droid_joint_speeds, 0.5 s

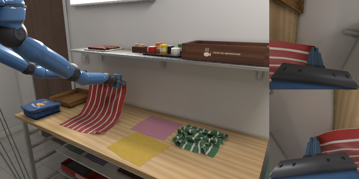R joints -4 47 30 -19 -9 -71, 878 -174 279, 93 1 -36, -36 -2 -93, 2. L joints -5 46 32 -26 -11 -63, 874 168 277, 93 1 -36, 36 -1 93, 2. Torso joints 841. Base. Camera -404 -1096 724, 80 52 -30, 54 -84 -2

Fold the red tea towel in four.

[0.00, -0.04, 0.09, 0.10, -0.04, -0.10, 0.94, 0.00, -0.03, 0.08, 0.09, -0.03, -0.09, 1.00, 0.000, 0.001, 0.000, 0.000]
